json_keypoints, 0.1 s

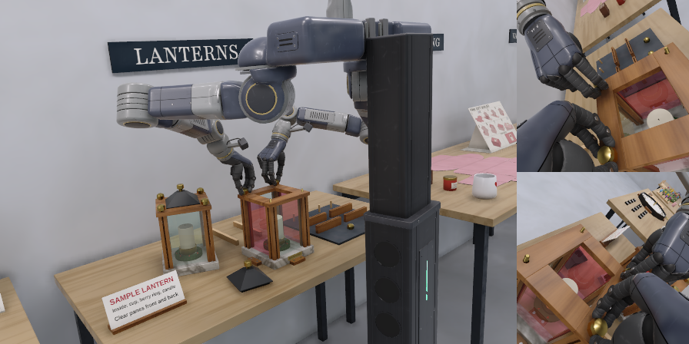R 400 -151 226, 0 0 -100, -5 100 0, 15, tips 13 32 123, 24 63 125, 5 62 125, -10 43 56, -22 42 51. L 421 -20 224, 0 0 -100, -10 100 0, 13, tips 16 -33 124, 26 -61 125, 3 -60 125, -10 -42 56, -22 -42 51. Base. Camera -525 884 591, 68 -70 -23, -73 -68 -8
{"right": {"points": [400.2, -150.7, 345.6, 401.3, -168.9, 225.6, 399.6, -133.7, 225.5], "thumb": [13.4, 32.1, 123.4], "index": [23.6, 63.0, 124.8], "middle": [5.2, 61.8, 125.0], "ring": [-10.2, 42.7, 55.7], "little": [-21.7, 41.8, 50.8]}, "left": {"points": [420.2, -19.7, 344.1, 419.0, -3.2, 224.1, 422.2, -35.8, 224.1], "thumb": [15.9, -32.6, 123.8], "index": [25.5, -61.1, 124.6], "middle": [3.0, -59.5, 124.6], "ring": [-10.1, -42.2, 56.1], "little": [-22.1, -42.0, 50.9]}, "base": [0.0, 0.0, 0.000]}

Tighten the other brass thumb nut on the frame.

{"right": {"points": [399.3, -150.5, 346.5, 397.9, -160.2, 226.5, 402.2, -140.2, 226.5], "thumb": [20.0, 67.1, 106.9], "index": [20.8, 45.4, 117.8], "middle": [5.0, 45.2, 116.4], "ring": [-10.5, 42.2, 56.1], "little": [-21.0, 40.9, 51.7]}, "left": {"points": [421.2, -20.5, 346.5, 423.4, -10.5, 226.5, 419.6, -30.2, 226.5], "thumb": [15.9, -68.4, 105.9], "index": [21.1, -43.0, 117.0], "middle": [4.9, -42.8, 116.3], "ring": [-10.2, -42.4, 56.0], "little": [-21.5, -41.6, 51.1]}, "base": [0.1, 0.1, 0.000]}
